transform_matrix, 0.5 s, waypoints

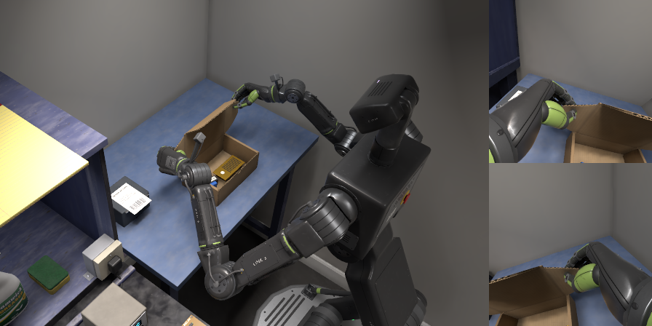R 601 -127 196, 36 73 -58, 91 -40 6, 1, tips 16 41 122, 21 54 124, 4 58 124, -12 60 122, -28 58 109. L 586 185 197, 42 -70 -58, -88 -47 -6, 0, tips 16 -41 122, 21 -55 124, 4 -59 124, -13 -61 122, -28 -58 109. Base. Camera -202 971 1294, 39 -58 -71, -78 -62 9
right matrix: 0.187 0.915 0.358 0.601 0.554 -0.399 0.731 -0.127 0.811 0.061 -0.582 0.196; gripper: 0.001; thumb: 0.016 0.041 0.122; index: 0.021 0.054 0.124; middle: 0.004 0.058 0.124; ring: -0.012 0.060 0.122; little: -0.028 0.058 0.109
left matrix: 0.232 -0.879 0.417 0.586 -0.540 -0.473 -0.696 0.185 0.809 -0.064 -0.584 0.197; gripper: 0.000; thumb: 0.016 -0.041 0.122; index: 0.021 -0.055 0.124; middle: 0.004 -0.059 0.124; ring: -0.013 -0.061 0.122; little: -0.028 -0.058 0.109
base: 0.000 0.000 0.000

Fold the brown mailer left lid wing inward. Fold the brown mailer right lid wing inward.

right matrix: 0.368 0.735 0.570 0.583 0.434 -0.678 0.594 -0.124 0.822 0.029 -0.568 0.193; gripper: 0.000; thumb: 0.016 0.050 0.119; index: 0.021 0.049 0.123; middle: 0.005 0.054 0.124; ring: -0.013 0.057 0.121; little: -0.027 0.054 0.109
left matrix: 0.400 -0.676 0.619 0.568 -0.409 -0.736 -0.539 0.181 0.820 -0.037 -0.571 0.194; thumb: 0.017 -0.051 0.119; index: 0.020 -0.048 0.122; middle: 0.004 -0.056 0.123; ring: -0.012 -0.056 0.120; little: -0.027 -0.056 0.109
